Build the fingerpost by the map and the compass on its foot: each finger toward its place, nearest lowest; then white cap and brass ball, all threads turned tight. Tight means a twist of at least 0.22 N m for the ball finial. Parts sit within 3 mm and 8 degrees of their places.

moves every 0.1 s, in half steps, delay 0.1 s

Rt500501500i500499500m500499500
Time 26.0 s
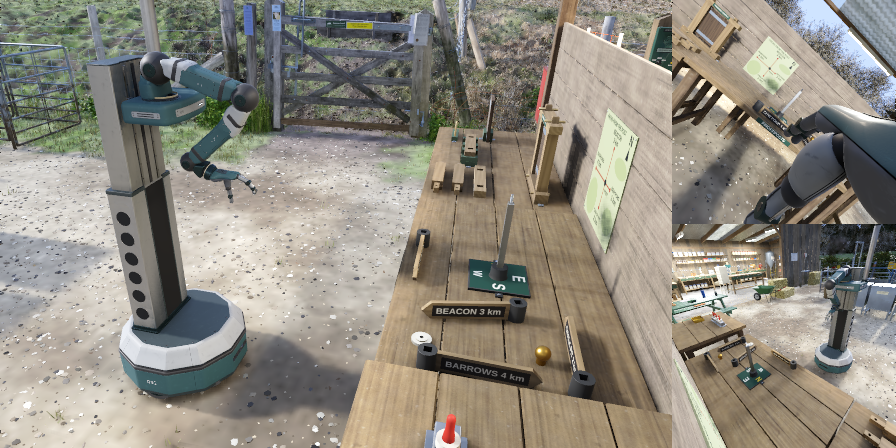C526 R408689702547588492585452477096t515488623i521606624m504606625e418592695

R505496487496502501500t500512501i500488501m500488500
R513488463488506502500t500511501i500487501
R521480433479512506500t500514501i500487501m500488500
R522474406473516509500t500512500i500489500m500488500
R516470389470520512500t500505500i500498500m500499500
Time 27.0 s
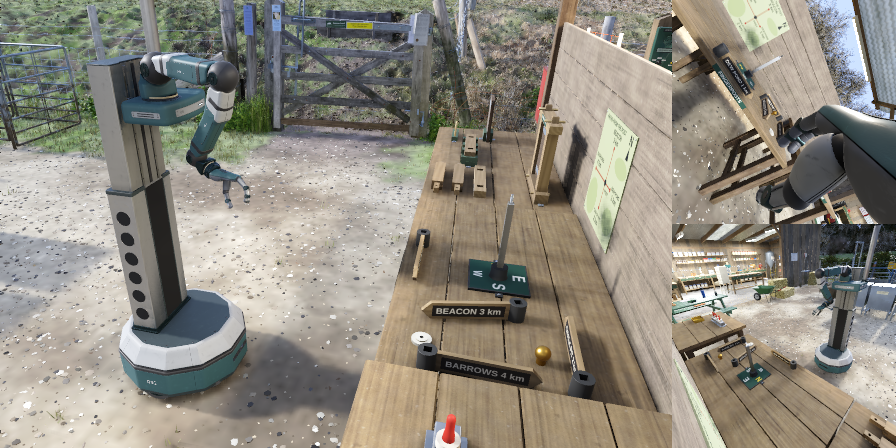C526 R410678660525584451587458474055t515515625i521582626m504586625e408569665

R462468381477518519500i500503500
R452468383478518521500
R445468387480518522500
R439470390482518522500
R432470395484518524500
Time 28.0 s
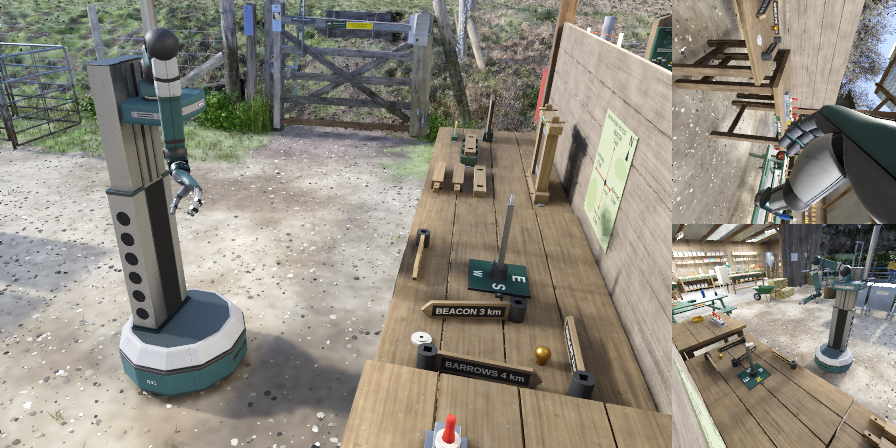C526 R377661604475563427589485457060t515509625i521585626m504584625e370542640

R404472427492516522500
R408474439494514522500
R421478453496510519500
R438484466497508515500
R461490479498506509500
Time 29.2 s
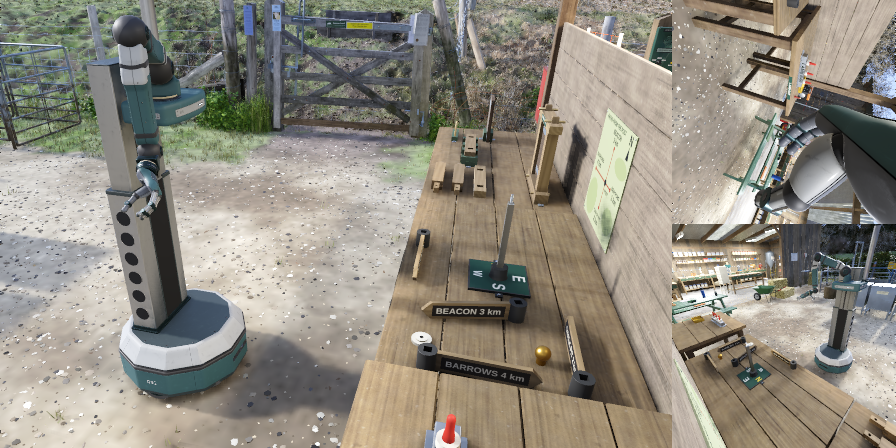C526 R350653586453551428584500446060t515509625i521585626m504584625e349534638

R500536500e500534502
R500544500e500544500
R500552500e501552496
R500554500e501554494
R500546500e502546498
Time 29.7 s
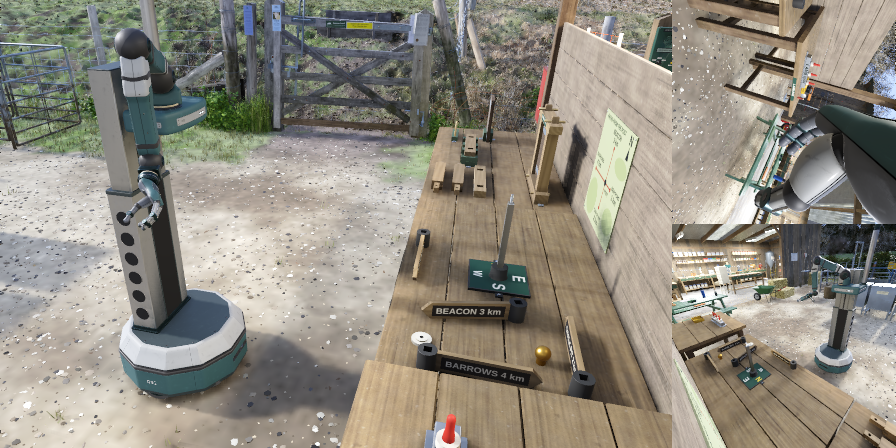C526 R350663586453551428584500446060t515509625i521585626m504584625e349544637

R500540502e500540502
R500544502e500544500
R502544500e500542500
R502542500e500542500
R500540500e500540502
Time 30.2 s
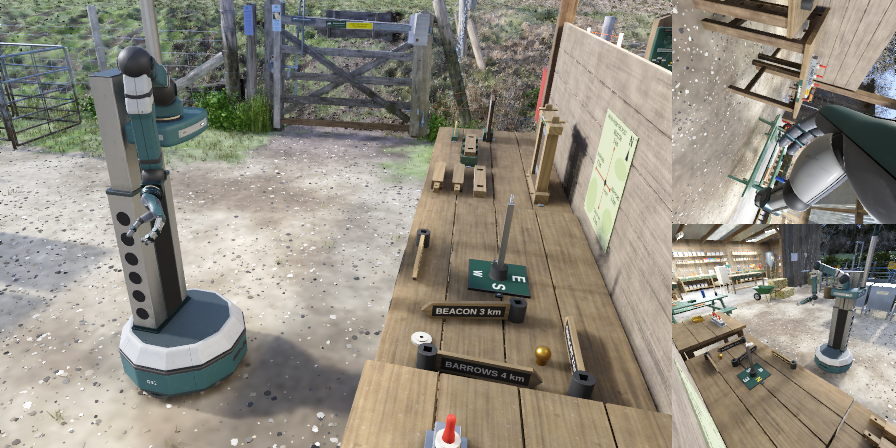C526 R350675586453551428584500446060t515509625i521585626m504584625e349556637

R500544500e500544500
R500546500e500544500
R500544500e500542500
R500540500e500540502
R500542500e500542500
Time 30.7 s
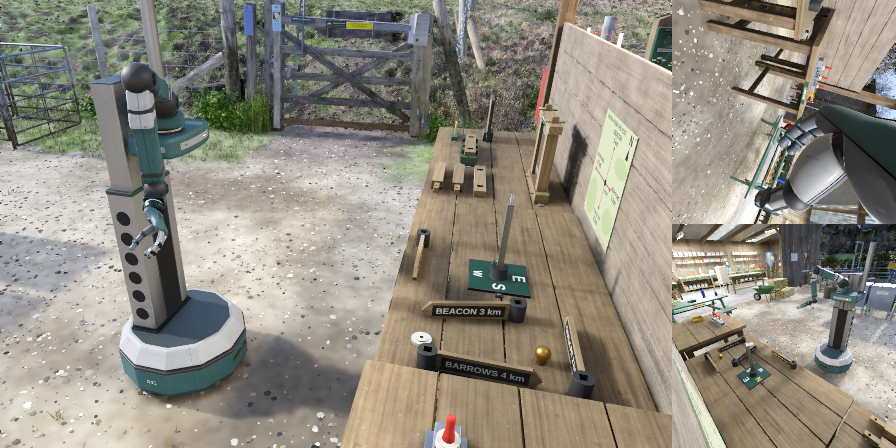C526 R350687586453551428584500446060t515509625i521585626m504584625e349568637

R500542500e500542500
R500540500e500540500
R500540500e500540500
R500534502e500534502
R500526500e499526506
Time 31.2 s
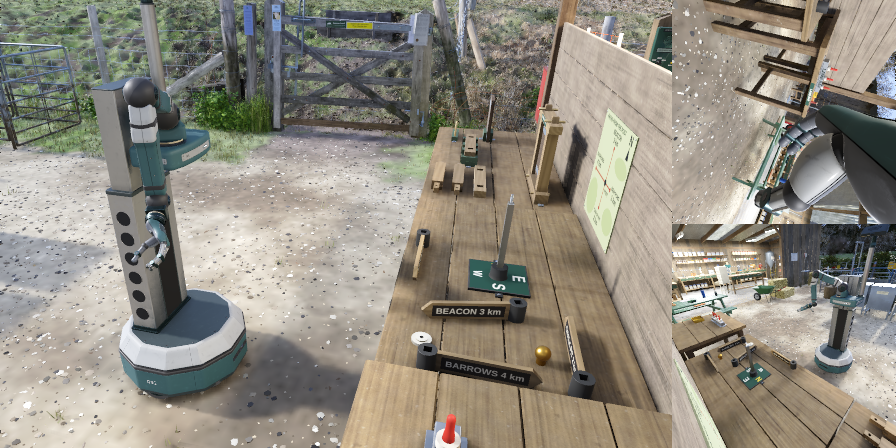C526 R350697586453551428584500446060t515509625i521585626m504584625e349578637

R500514500
hold
hold
hold
hold
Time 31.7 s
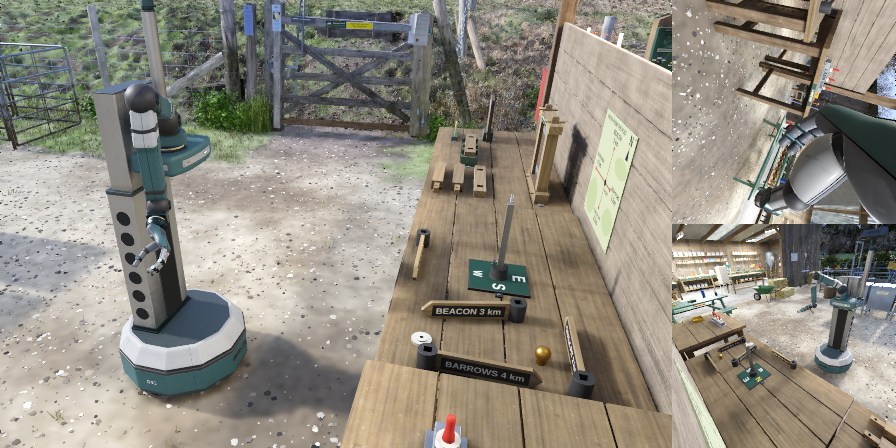C526 R350701586453551428584500446060t515509625i521585626m504584625e349582638

hold
B502500503
B507500509
B514500519
B522501530
B529501540
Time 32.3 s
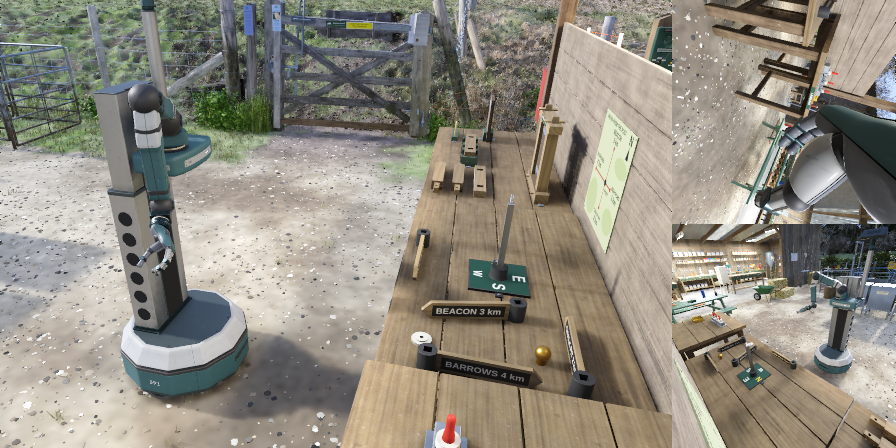C526 R356701586455551427585500448060t515509625i521585626m504584625e354582638

R502500502 B535501547
B541502554
R502500500 B547503563
R504500499500500500500 B552503569
B555504572
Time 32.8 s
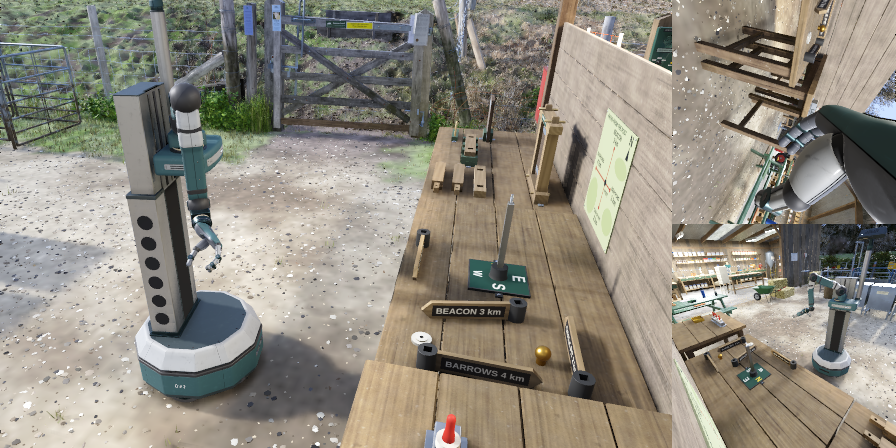C526 R398701591469552420593500464060t515509625i521585626m504584625e387582641

R500500502 B558504578
B561505582
B562505583
B563505584
B562505582
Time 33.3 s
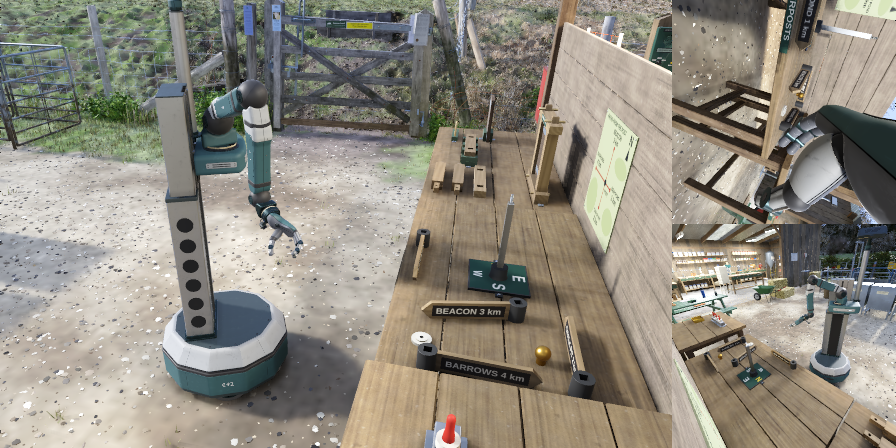C526 R462701614494552415600500492060t515509625i521585626m504584625e437582659

B562505582
B559505579
B556504574
B553504569
B548504563
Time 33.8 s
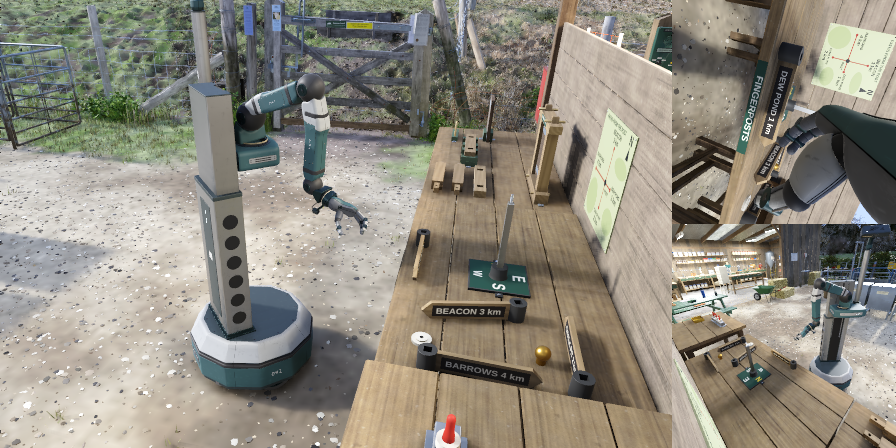C526 R518701656519552416598500522060t515509625i521585626m504584625e480582691

B543503558
B537503548
R498498498 B532502540
B525502531
R500500498 B517501520
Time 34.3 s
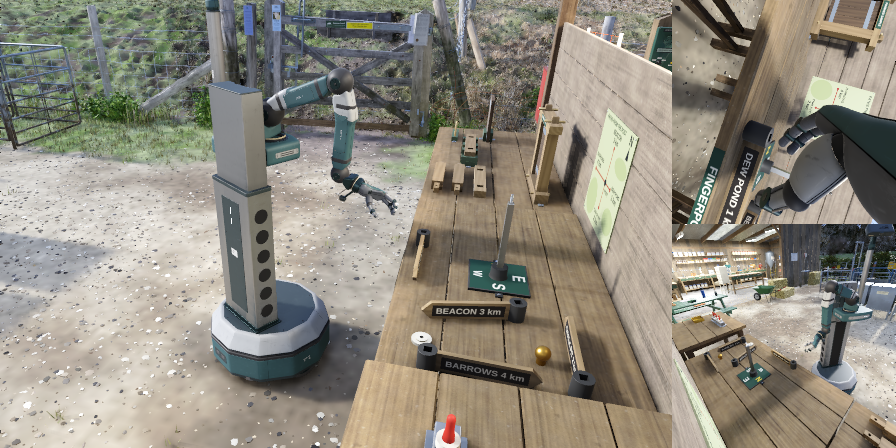C526 R548701693535552422591500541060t515509625i521585626m504584625e504582720

B509501512
R497500496 B505501504
B507501496
B516501485
B527500471
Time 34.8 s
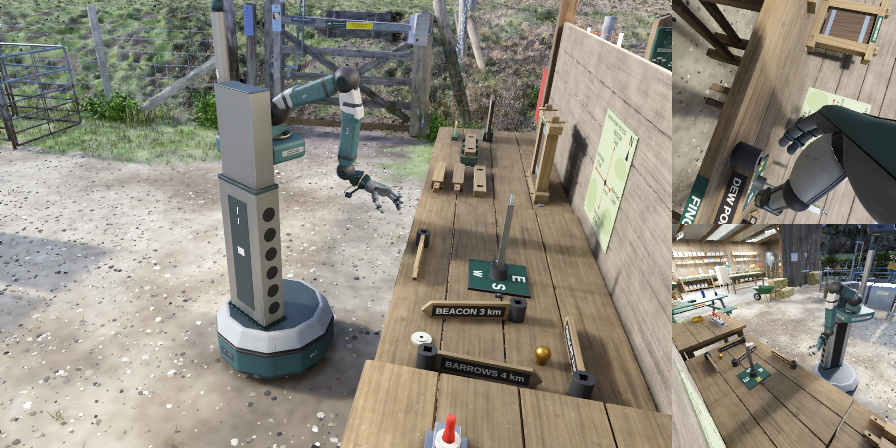C526 R553701701538551423590500544060t515509625i521585626m504584625e509582727

B537499457
B545498446
R500500498 B553497439
B560496432
R502500498500500500500 B565495426
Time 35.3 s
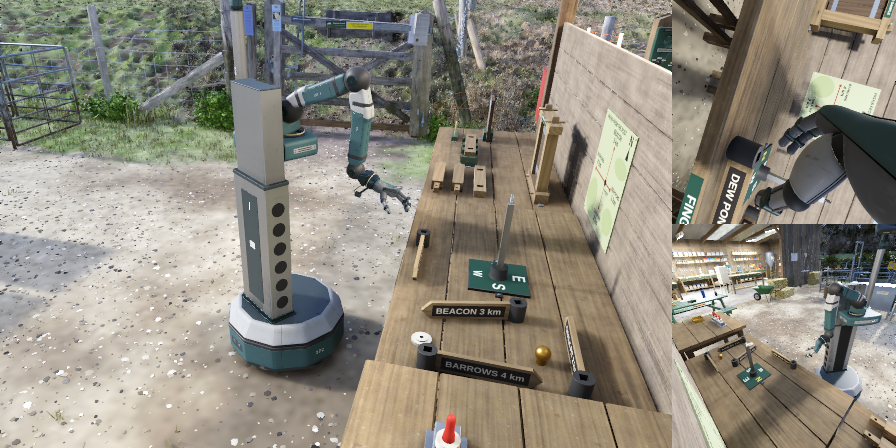C526 R561701697527551419595500532060t515509625i521585626m504584625e520582729

B569495424
B571494423
B572494422
R500502500 B570494424
B568494429
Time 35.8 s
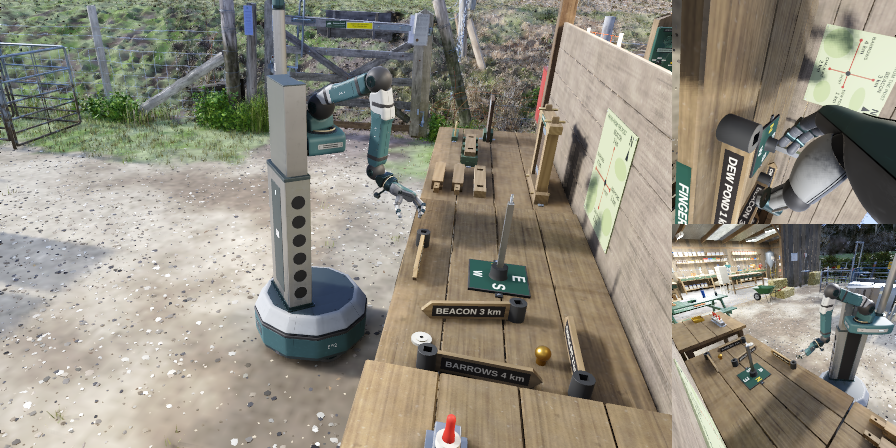C526 R572701685504551414600500505060t515509625i521585626m504584625e541582727

B565494433
B561495439
R500500500 B554496448
B546497456
R498498500 B538497463
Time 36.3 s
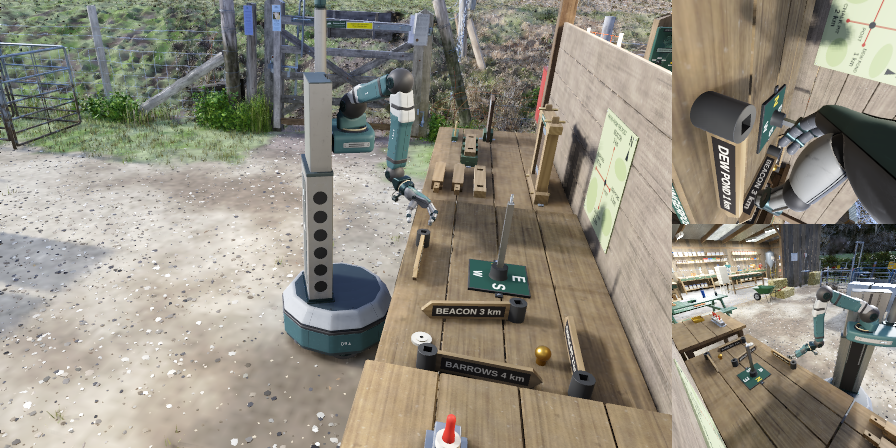C526 R579701673484551416598500481060t515509625i521585626m504584625e559582720

B528498473
R500500500 B518498484
R500500502 B508498494
hold
hold
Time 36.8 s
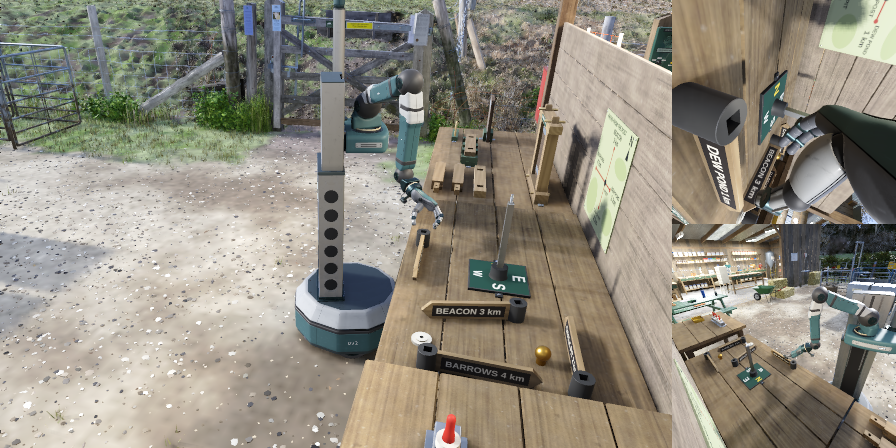C526 R582701668477551418596500473060t515509625i521585626m504584625e566582717

hold
hold
hold
hold
hold
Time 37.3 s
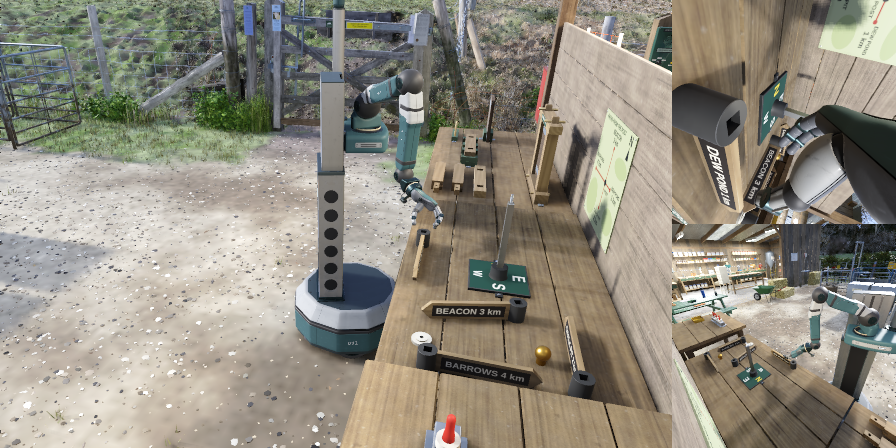C526 R582701668477552418596500473060t515509625i521585626m504584625e566582717

hold
R500522508 B500500500
R497544515500498500500
R499556515
R500556510
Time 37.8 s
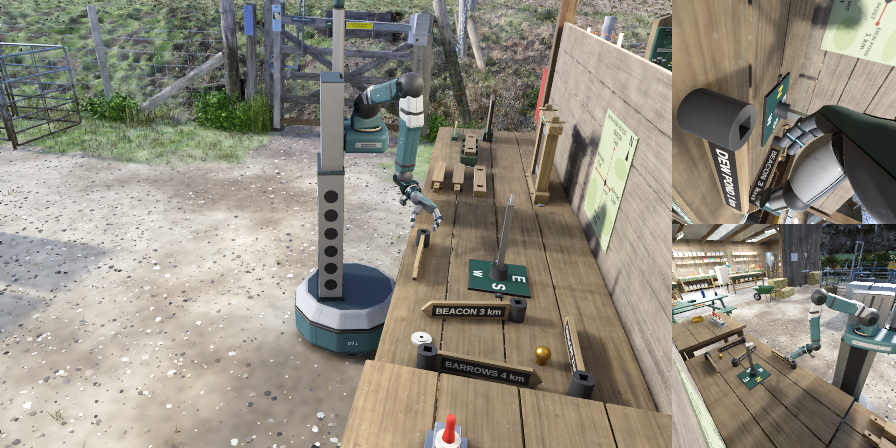C526 R582705669477552417596500473060t515509625i521585626m504584625e567587715

R499554506
R500550502
R500546500
R500540500
R500524500
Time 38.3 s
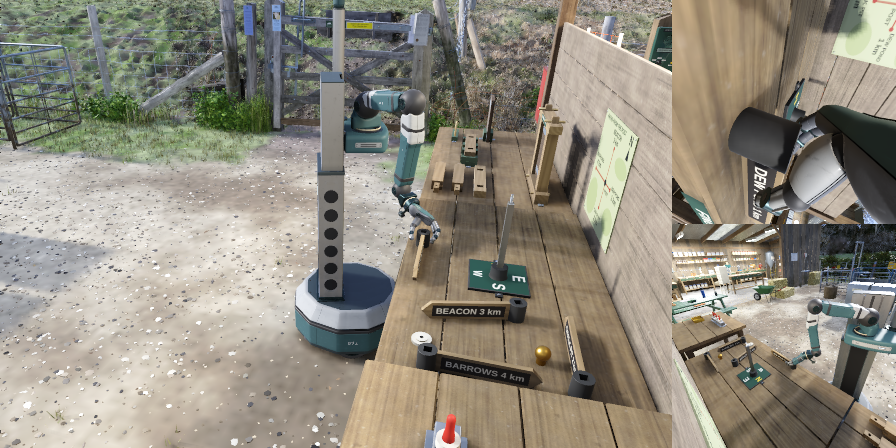C526 R582719671477551417596500473060t515509625i521585626m504584625e569600712

hold
hold
R500500502
Rt500504500i500495500m500495500
hold
Rt500504500m500495500
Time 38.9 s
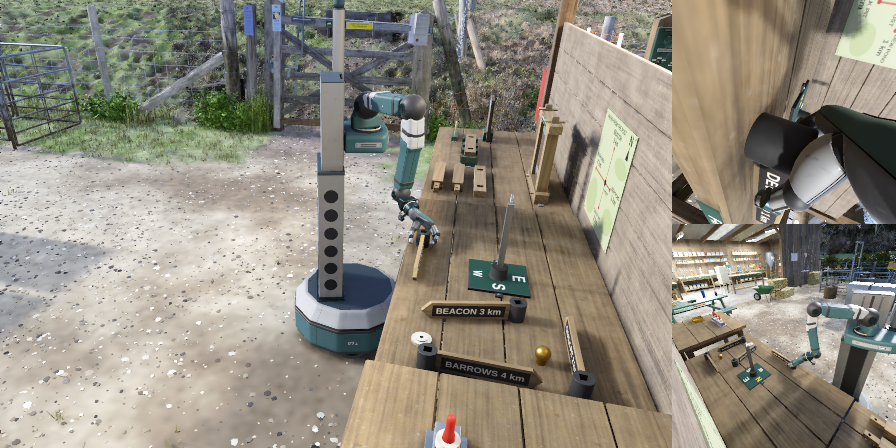C526 R582722671477551417596500473059t515510625i521584626m504584626e569604711

Rt500504500i500495500m500495500
Rt500504500i500495500m500495500
Rt500504500i500495500m500495500
Rt500504500i500495500m500495500
Rt500504500i500494500m500495500
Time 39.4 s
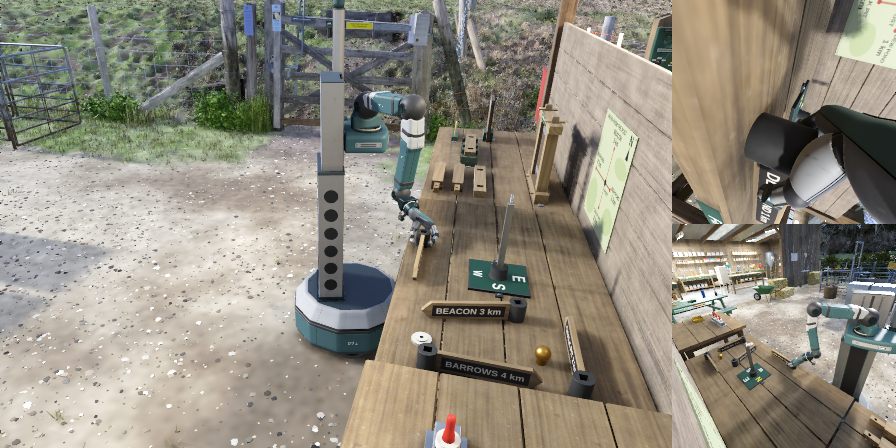C526 R582722671477551417596500473045t515516625i521576626m504575626e569604711

Rt500505500i500494500m500495500
Rt500505500i500494500m500495500
Rt500505500i500494500m500494500
Rt500505500i500494500m500494500
Rt500505500i500500499m500494500
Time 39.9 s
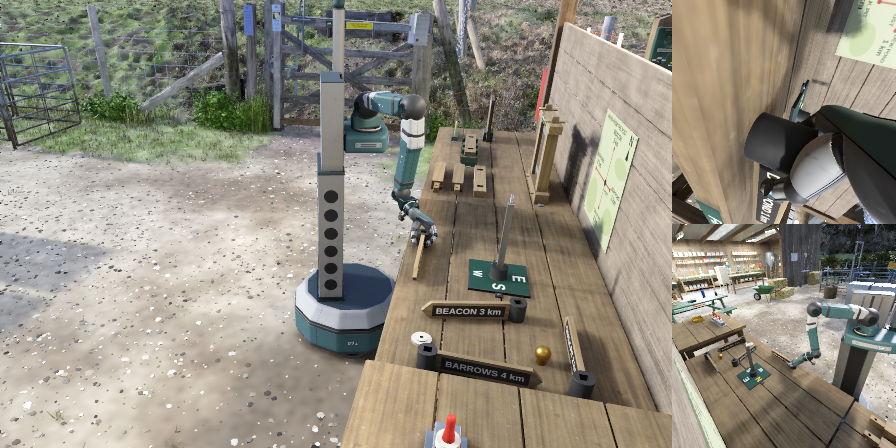C526 R582722671477551417596500473030t515522625i521568626m504567626e569604711

Rt500506500i500501500m500494500
Rt500503500m500494500
Rt500500499m500497499
Rt500511497i500493498m500497498
Rt502523493i499486496m500494497
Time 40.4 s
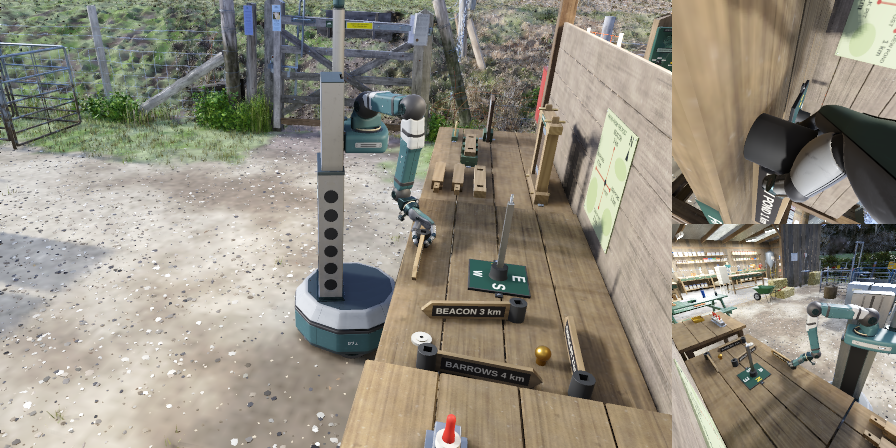C526 R582722671477551417596500474023t515526625i521567626m504560626e569604711

Rt503530490i499482494m500492496
Rt502524491i499487495m500491495
R498496498t502521492i500489496m501490495
R498484498t502520493
R498468498i500490497
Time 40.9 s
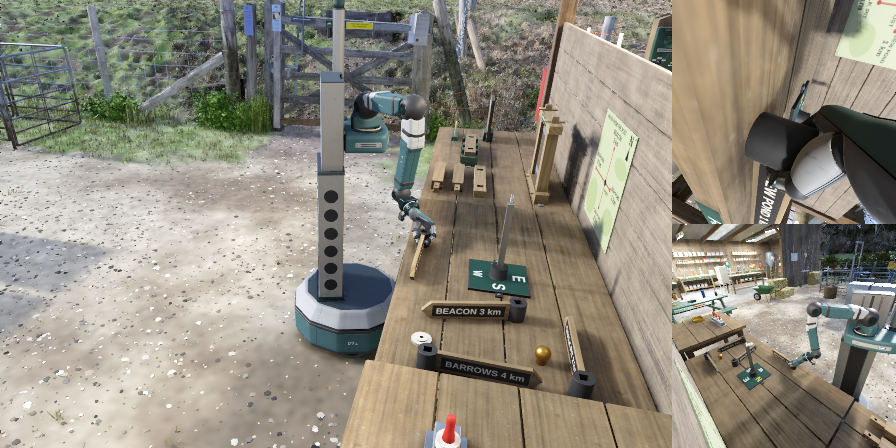C526 R582722671477552417596500474010t516535622i521560623m504559624e570604711

R498444498
R498422500
R500408500
R502406498
R507402486
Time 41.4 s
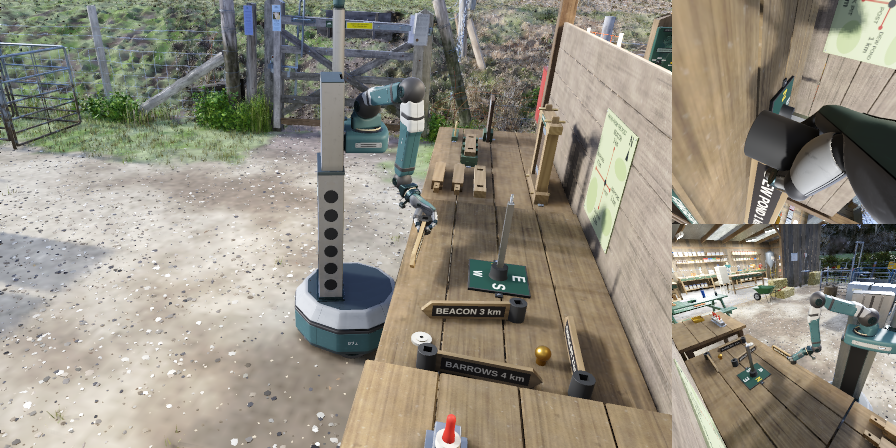C526 R582705671477551417596500474010t517534623i521560623m505558624e568589715

R511398475
R516396468
R518398466
R521396463
R526396466500498500500t499520493i499491498
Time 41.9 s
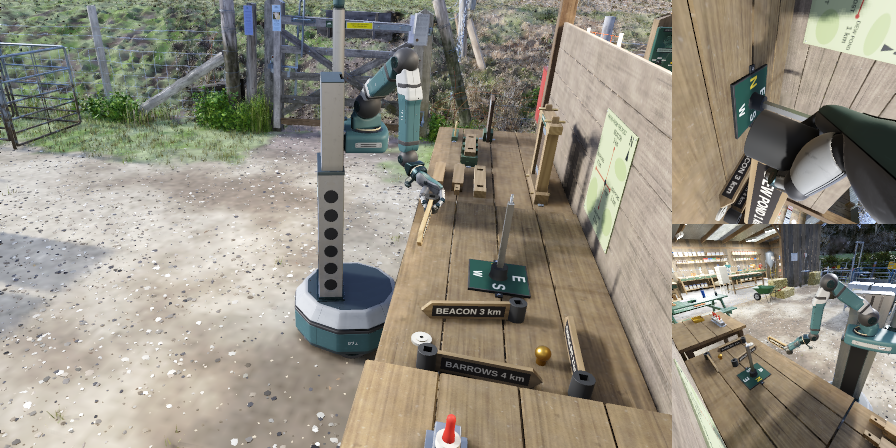C526 R585680663477551417596500474010t517534623i521560623m505558624e562565727

R533398473500496500500
R543400481500494500500
R553404489500492498500
R563408498500490498500
R569414507502488500500
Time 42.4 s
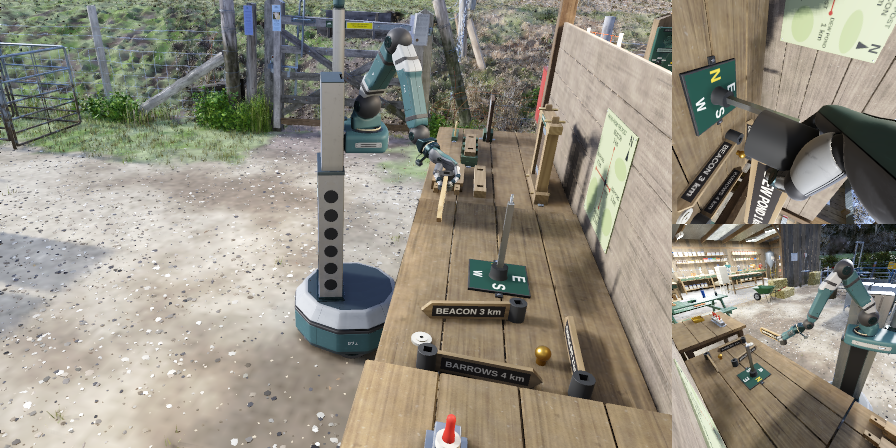C526 R596655657481551416598500478010t517534623i521560623m505558624e556549743

R574418514502486500500
R578424523500486500500
R581428529500484498500
R580434535500484500500
R582436541500484500500
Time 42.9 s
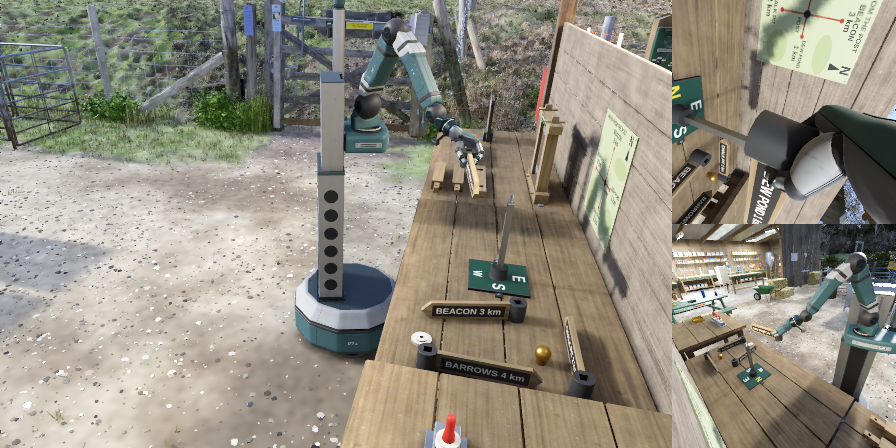C526 R616636661492551415600500491010t517534623i521560623m505558624e555542755

R582436545500482500500
R581436547502484500500
R579436549502484498500t498520493i500490497
R578438554500484498500
R572442553500484500500
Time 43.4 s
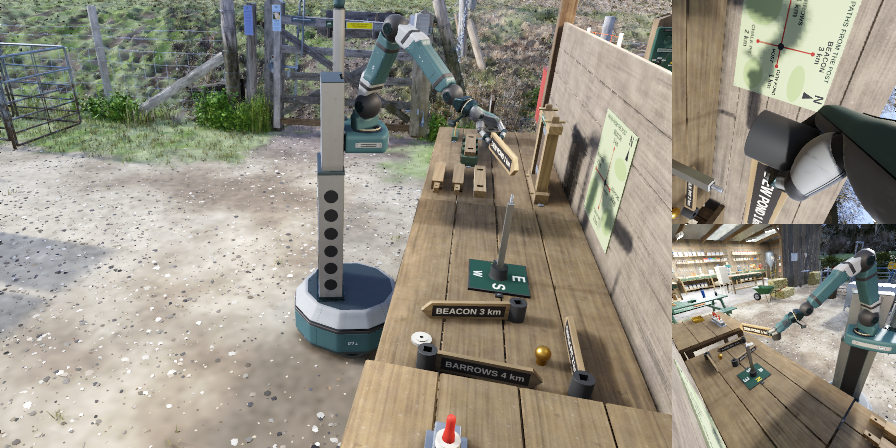C526 R637620672505552415600500506010t516534623i521560623m505558624e555539764

R566444552500484500500
R554452544500488500500
R538466535502492500500
R520482520502496500500
R508490509
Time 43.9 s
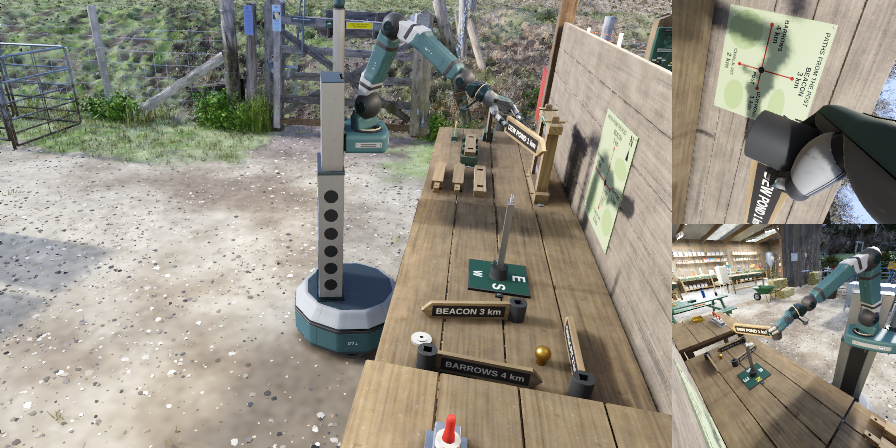C526 R651609682514552416599500517010t515534623i521560623m505559624e555538769

hold
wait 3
R499496504
hold
R499494504500500500500
Rt501520493i499491498m500490495
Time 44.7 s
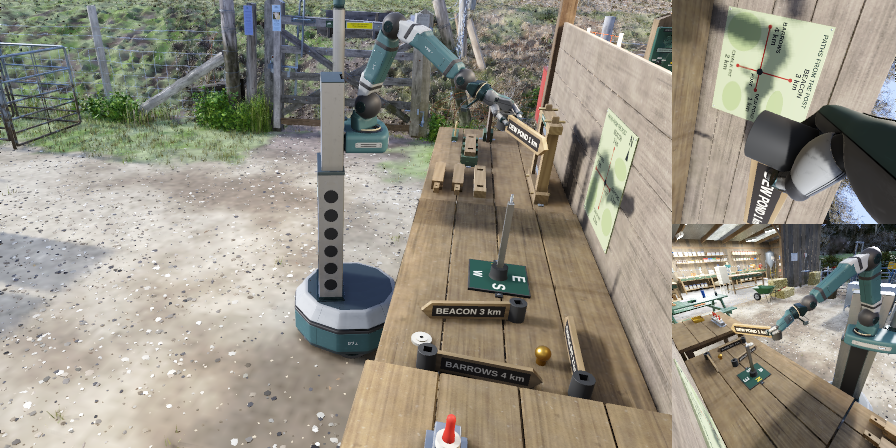C526 R651609683515552416599500517010t515534623i521560623m505559624e555538769

hold
hold
B498500503
B494500508
B490500513
B486500518
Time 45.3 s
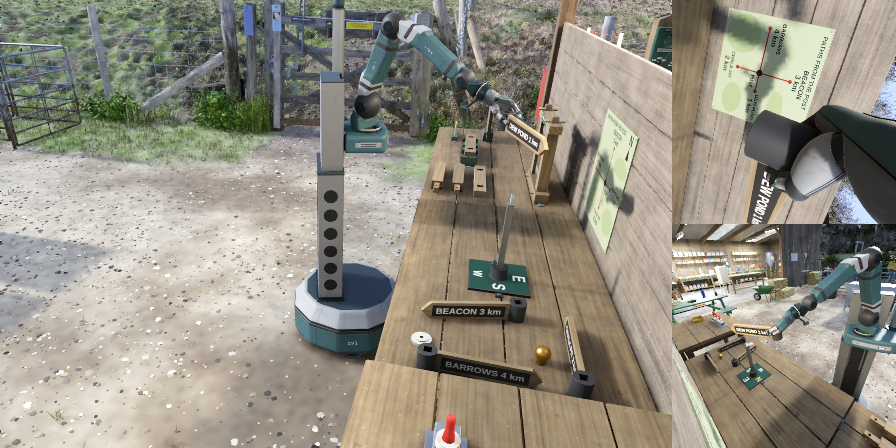C526 R652609684515551416598500518010t515534623i521560623m505558624e554538769

B482500524
R501496504 B478499530
B474499535
B470499539
B466499543
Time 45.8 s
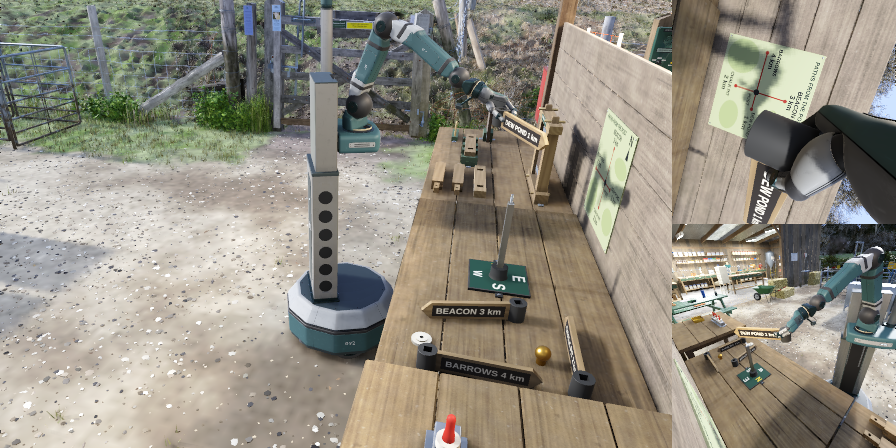C526 R651609697524551418596500528010t515534623i521560623m505558624e545538772

B463498549
B459498555
B456498558
B453497562
R496496503 B451497568
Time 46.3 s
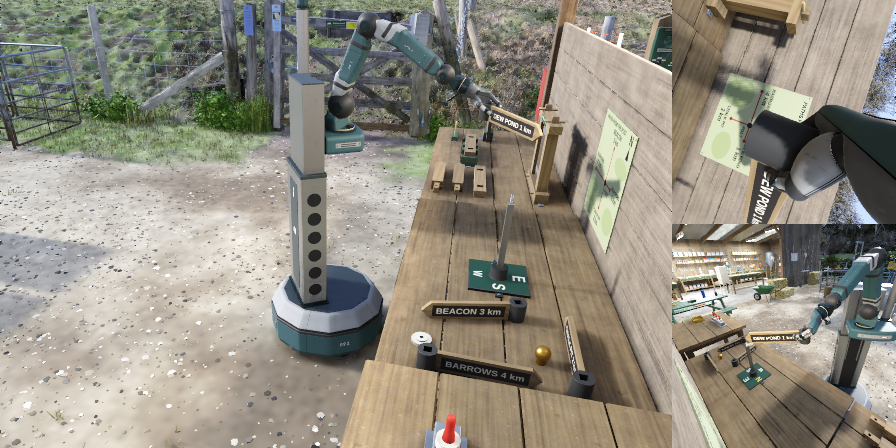C526 R645609720538551423589500545010t515534623i521560623m505558624e528538775

B448497571
R499494504 B445496573
B442496577
R496494503500500500500 B441496579
B439495581
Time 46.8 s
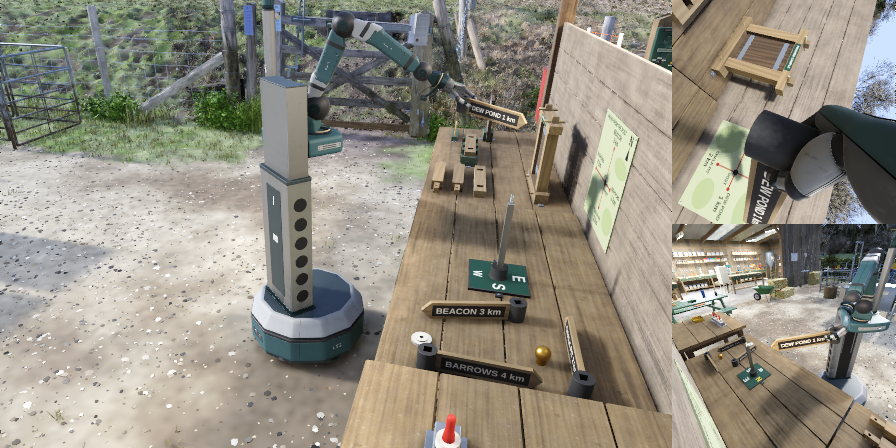C526 R631609751557551436575500567010t516534623i521560623m505558624e503538773

B437495585
B436495586
B435494586
B435494589
B434494587
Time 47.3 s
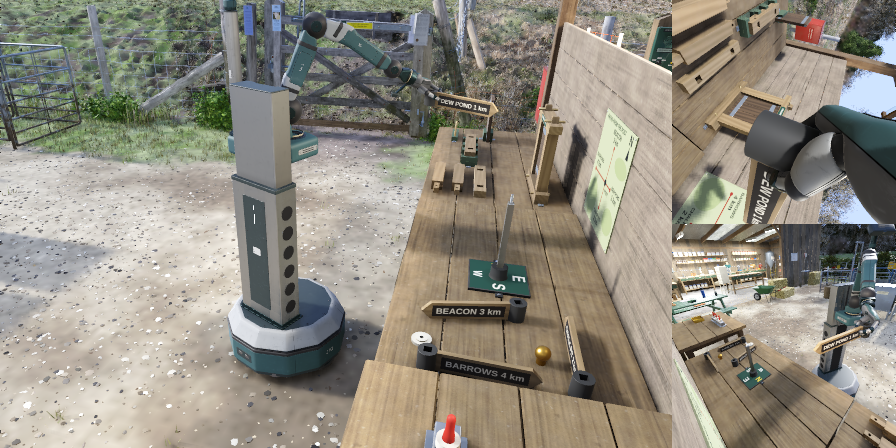C526 R604609781574551457550500586010t516534623i521560623m505558624e475538763

B434494587
B434494588
B435494587
B434494587
B435494585
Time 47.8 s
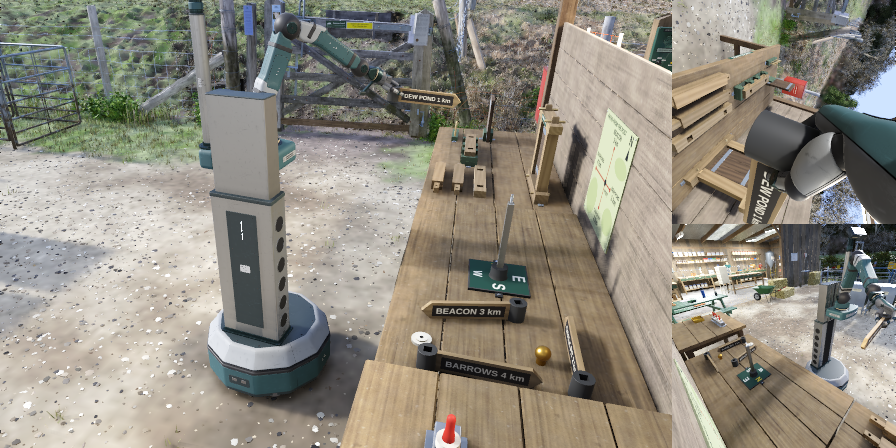C526 R567609802584551483520500598010t516534623i521560623m505558624e451538743

B437494583
B438494582
R498496502500500502500t502520493m499489494 B440495578
R498496500 B442495575
B444495572
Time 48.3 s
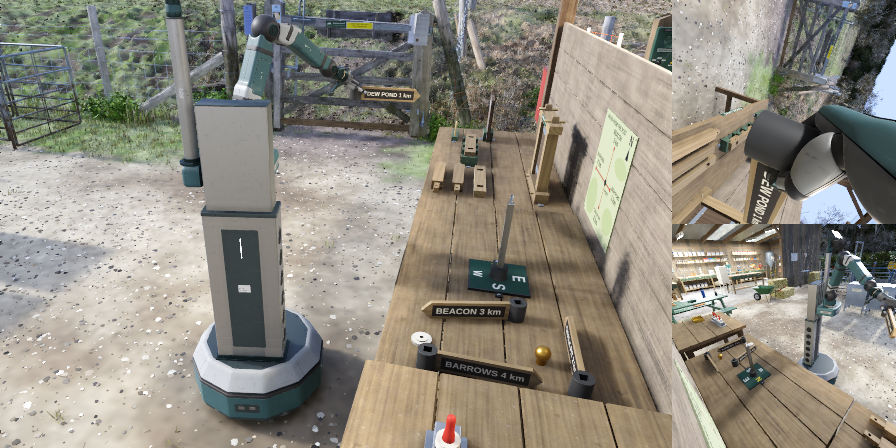C526 R526609810585551510488500599010t516534623i521560623m505558624e435538718

R498498500m501491495 B446496570
B448496564
B451496562
B454497558
B457497551
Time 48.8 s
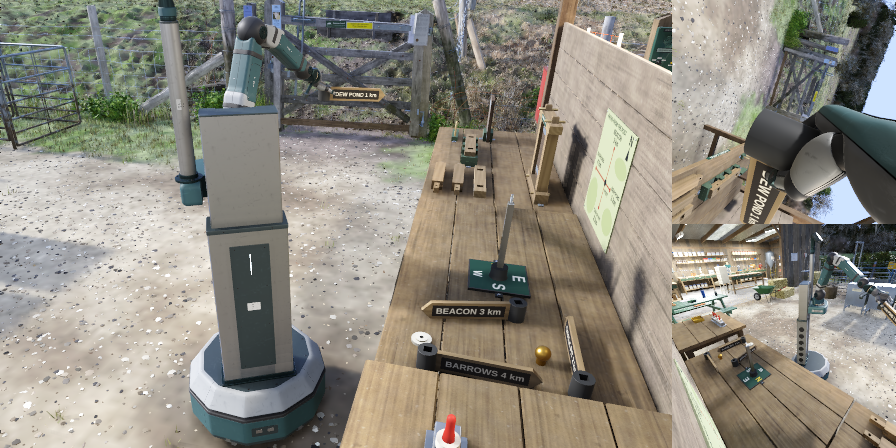C526 R492609807579552532462500593010t517534623i521560623m504558623e428538694

Rt499520493 B460498548
R500496498 B464498543
B468498538
R498496500 B471499534
B475499527
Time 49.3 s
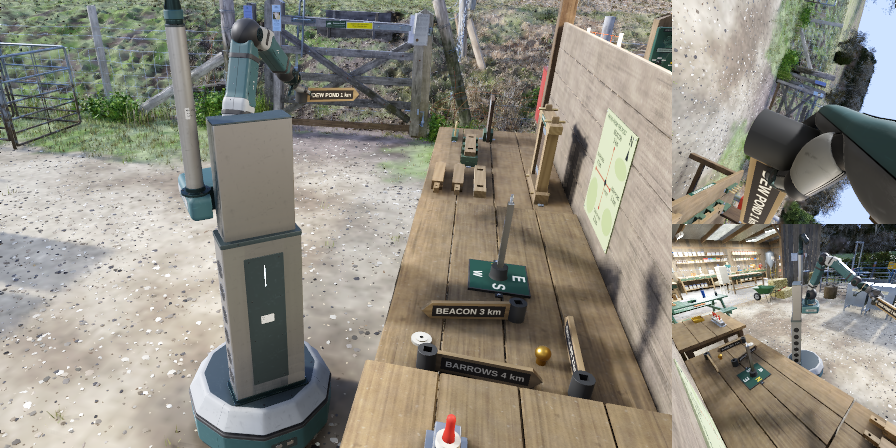C526 R468609799572552547445500584010t517534623i521560623m504558623e427538676

R500496498 B479499523
R500496498 B483499519
B487500514
R500496500t498520493i500491497 B491500510
B495500506
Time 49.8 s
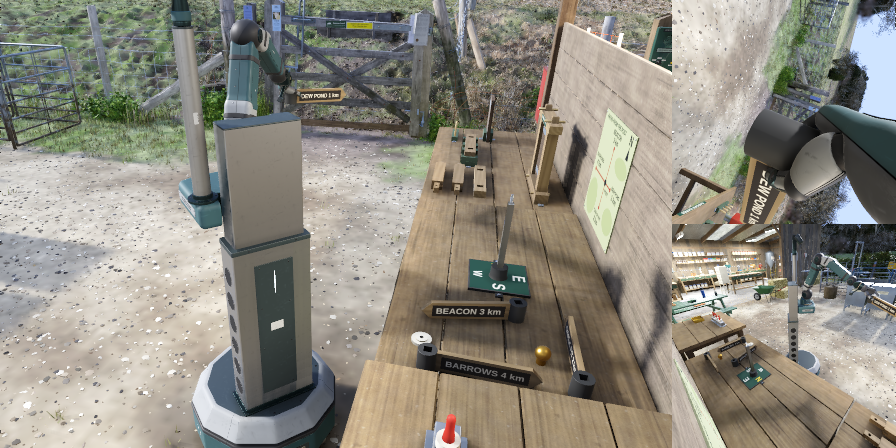C526 R458609792567552553438500579010t517534623i521560623m504558623e428538666

B497500502
B494500494
B487500484
B478500471
R503494493 B469501458
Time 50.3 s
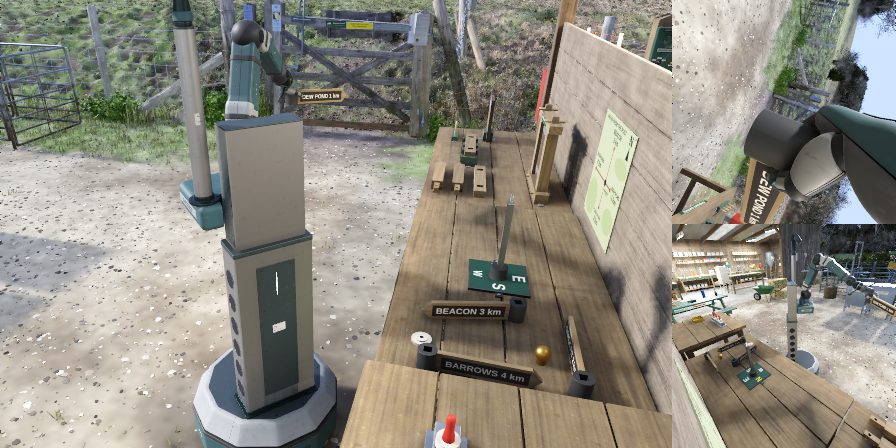C526 R461609790568552552439500579010t516534623i522559623m504558624e430538663

R501494496500500500500 B462502445
R501494496 B456503435
R501494496 B451504429
B445505424
B440505420
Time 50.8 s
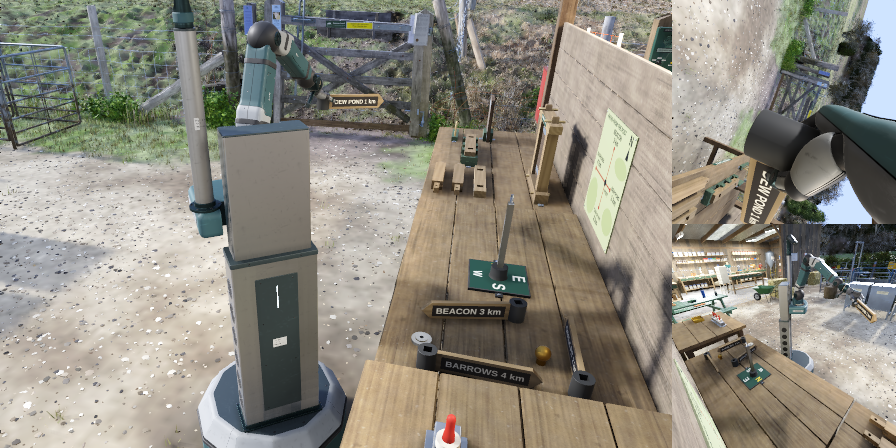C526 R499609764576551540454501589010t516534623i522559623m504558624e446538645

B437506418
B436506415
B434507414
B434507416
R497494496 B434507418
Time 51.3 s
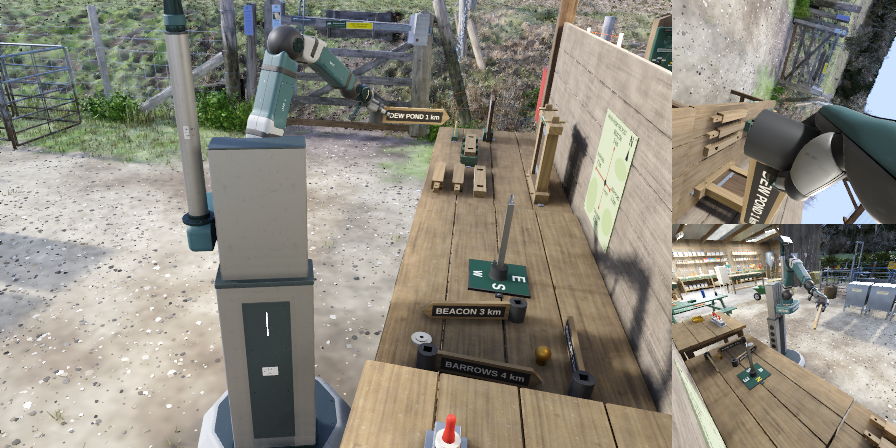C526 R551609708584551516482500598010t516534623i522559623m504558623e465538610

B436506422
B439506426
B444505431
R496496501 B448505437
B453504445
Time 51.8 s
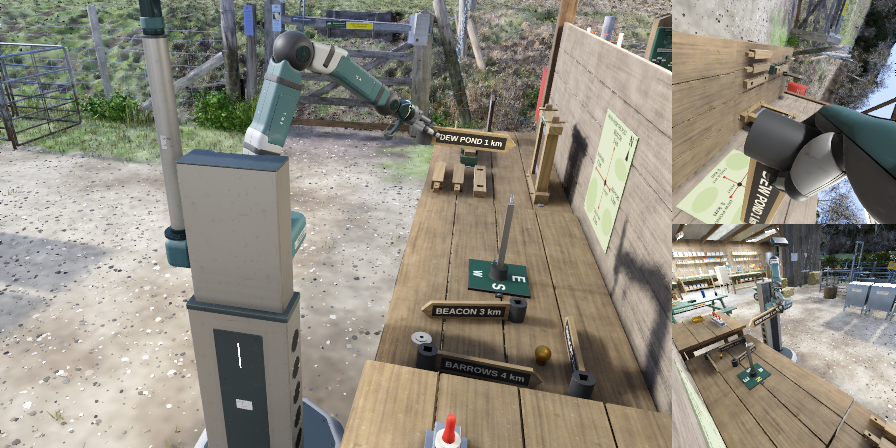C526 R583609639585551490511500599010t516534623i522559623m504558623e472538570

B459503452
B467503461
R496496503 B475502470
B482502481
R497496505 B490502491
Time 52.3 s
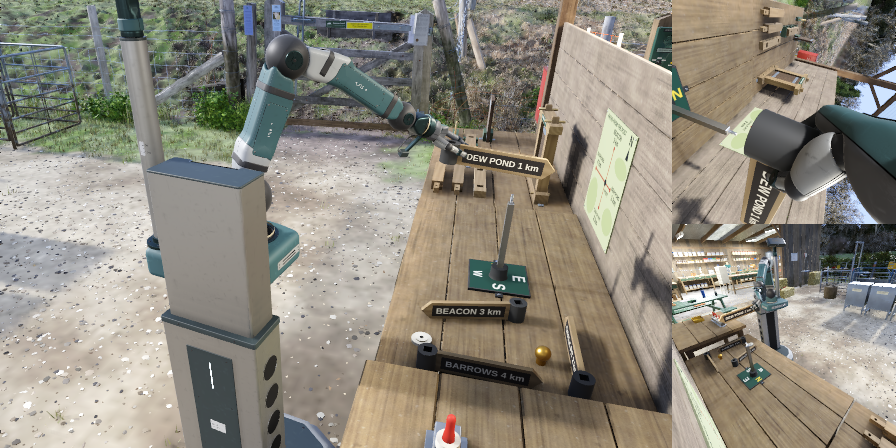C526 R591609594582551476528500596010t516534623i522559623m504558623e471538546

B497502495
B500502491
B500502477
B500502464
B500502453
